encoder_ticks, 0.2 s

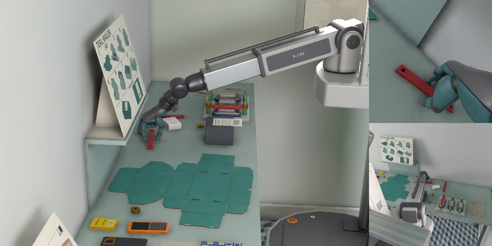R joints -19 74 199 -7 -38 12, 773 255 15, 0 0 -100, 98 21 0, 34, tips 15 23 122, 24 72 123, 7 72 123, -9 32 78, -19 32 70. Torso joints 697. Base. Camera 229 2392 941, 17 -91 -37, -98 -19 0
1828,2895,199,1963,1617,2183,34,15,23,122,24,72,123,7,72,123,-9,32,78,-19,32,70,697,0,0,2048

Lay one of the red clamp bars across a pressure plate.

1827,2894,199,1963,1618,2184,29,15,27,122,24,67,123,7,69,123,-9,32,77,-18,32,70,697,0,0,2048
